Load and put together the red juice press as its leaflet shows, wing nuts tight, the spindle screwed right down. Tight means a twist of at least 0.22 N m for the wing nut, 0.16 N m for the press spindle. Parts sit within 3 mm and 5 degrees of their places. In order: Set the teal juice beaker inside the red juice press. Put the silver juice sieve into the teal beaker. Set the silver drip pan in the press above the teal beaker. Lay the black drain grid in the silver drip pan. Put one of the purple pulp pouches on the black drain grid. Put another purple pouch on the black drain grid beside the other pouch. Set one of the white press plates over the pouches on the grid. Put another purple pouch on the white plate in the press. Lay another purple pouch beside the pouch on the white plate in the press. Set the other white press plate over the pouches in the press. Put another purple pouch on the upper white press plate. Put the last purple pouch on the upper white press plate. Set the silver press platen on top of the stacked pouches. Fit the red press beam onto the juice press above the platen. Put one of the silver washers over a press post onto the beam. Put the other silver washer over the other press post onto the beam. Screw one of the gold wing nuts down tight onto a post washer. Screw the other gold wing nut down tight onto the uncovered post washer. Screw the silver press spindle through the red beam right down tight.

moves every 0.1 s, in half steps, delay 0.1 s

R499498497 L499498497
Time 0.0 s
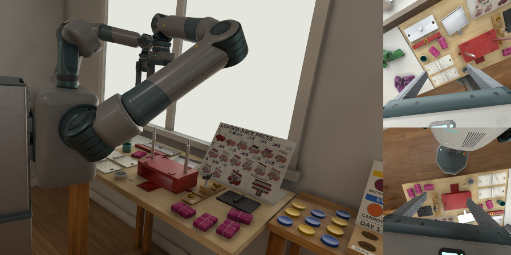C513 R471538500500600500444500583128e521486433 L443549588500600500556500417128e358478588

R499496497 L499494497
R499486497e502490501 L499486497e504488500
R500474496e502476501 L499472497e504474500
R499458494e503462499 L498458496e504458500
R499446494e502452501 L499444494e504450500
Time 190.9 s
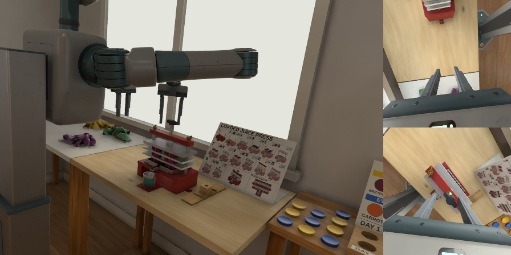C513 R483570543500600500600500505068e544495485 L416579601500600500436500423044e337507634

R492500445500482500500e510498469
R467500423500476500500e506494475
R439500424500472500500
R420500469499472502500
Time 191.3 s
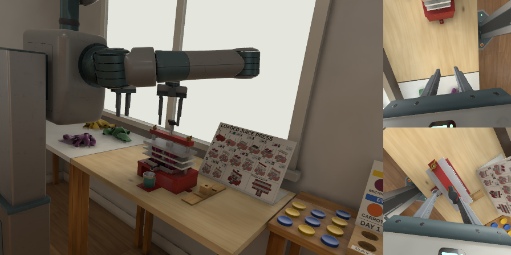C513 R482570537500600500599500513068e545495481 L416579601500600500436500423044e337507634

R419500528499470502500
R444500576499472502500
R476502596500472500500
R522502582500472500500e488508530
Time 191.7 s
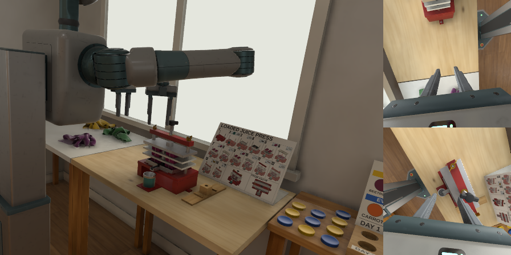C513 R470570537500600500596500529068e541495492 L416579600500600500436500423044e337507634

R560500551500470500500
R587500500502470501500
R595500453502470501500
R576500411503472499500
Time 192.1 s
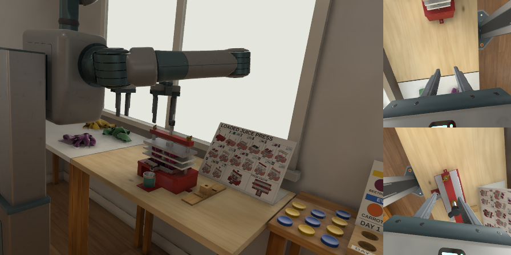C513 R476571548500600499590501545068e541496493 L415579601500600500436500423044e337507634

R542500390501472498500
R494500395501472498500e517500431
R452500421498472499500e505494484
R422500470498472499500e486492553
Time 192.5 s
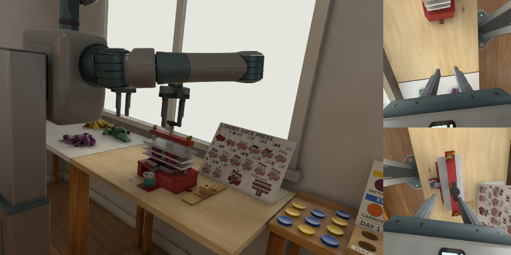C513 R485571533500600501581500559068e547498475 L416579600500600500436500423044e337507634

R410500517498472499500e470492601
R425500560498470499500e466496611
R455502585499470502500e464500596
R503502582499470502500e483506546
